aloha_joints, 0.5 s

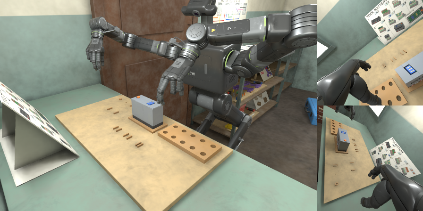R joints 121 74 -87 97 112 -78 -19, 485 -352 211, 0 0 -100, 71 71 0, 65, tips 15 7 124, 24 87 125, 6 87 126, -10 40 66, -21 39 60. L joints 148 45 -119 121 85 -68 76, 481 161 192, 1 -1 -100, -100 -1 -1, 90, tips 15 6 124, 24 -99 126, 6 -99 126, -10 -40 66, -21 -39 59. Torso joints 176. Base. Camera 952 608 468, -61 -67 -43, -74 68 -1
[2.585, 0.787, -2.074, 2.110, 1.490, -1.182, 1.321, 0.94, 0.015, 0.006, 0.124, 0.024, -0.099, 0.126, 0.006, -0.099, 0.126, -0.010, -0.040, 0.066, -0.021, -0.039, 0.059, 2.119, 1.298, -1.517, 1.688, 1.951, -1.358, -0.340, 0.68, 0.015, 0.007, 0.124, 0.024, 0.087, 0.125, 0.006, 0.087, 0.126, -0.010, 0.040, 0.066, -0.021, 0.039, 0.060, 0.176, 0.000, 0.000, 0.000]

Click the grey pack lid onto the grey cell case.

[2.560, 0.940, -2.028, 2.097, 1.487, -1.242, 1.164, 0.93, 0.015, 0.006, 0.124, 0.024, -0.099, 0.126, 0.006, -0.099, 0.126, -0.010, -0.040, 0.066, -0.021, -0.040, 0.059, 2.116, 1.297, -1.519, 1.686, 1.950, -1.355, -0.342, 0.68, 0.015, 0.006, 0.124, 0.024, 0.087, 0.125, 0.006, 0.087, 0.125, -0.010, 0.040, 0.066, -0.022, 0.039, 0.059, 0.177, 0.000, 0.000, 0.000]
